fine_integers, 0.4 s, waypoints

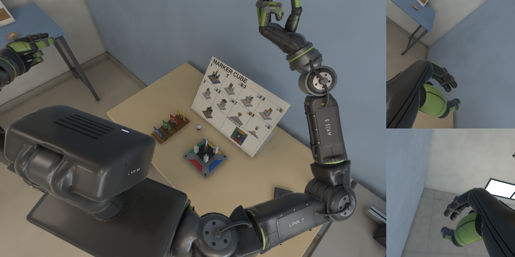R 538 -188 691, 43 22 87, 11 95 -30, 20, tips 15 30 124, 24 64 126, 6 64 125, -10 40 66, -21 39 60. L 337 400 547, 94 -33 -12, -29 -92 27, 20, tips 15 -29 124, 23 -64 126, 6 -64 126, -10 -40 66, -21 -39 60. Base. Camera -8 -198 907, 50 21 -84, 37 -93 -1
53815,-18793,69111,-2761,4296,-1803,1987,1506,2951,12435,2365,6430,12574,600,6446,12543,-975,4037,6635,-2139,3936,5960,33710,39986,54668,20925,-617,17618,1993,1478,-2935,12445,2343,-6432,12562,612,-6424,12564,-970,-4024,6601,-2148,-3918,5963,0,0,0

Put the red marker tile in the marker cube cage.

59396,-21443,65713,3119,11170,3588,1999,1504,2935,12438,2386,6483,12524,598,6461,12549,-976,4037,6644,-2144,3958,5974,33718,39963,54671,20930,-613,17607,1974,1473,-2916,12447,2336,-6425,12581,599,-6387,12583,-973,-4030,6525,-2132,-3918,5973,13,10,1
